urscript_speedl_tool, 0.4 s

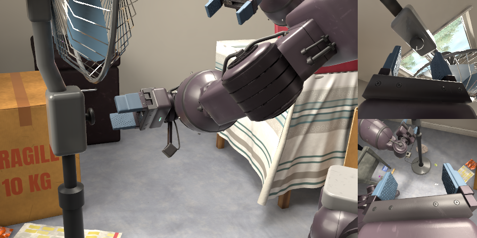R 127 136 1134, -61 52 -59, -72 -6 69, 94. L -119 319 845, -92 0 -40, 25 -77 -59, 62. Camera 1140, 1 36 93, 100 -3 0

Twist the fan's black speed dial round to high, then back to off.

speedl(in_tool([0.000, 0.000, 0.000, 0.00, 0.00, 0.00]), a=5) # right
rq_move(0) # right
speedl(in_tool([0.000, -0.005, 0.100, 0.00, 0.00, 0.00]), a=5) # left
rq_move(87) # left
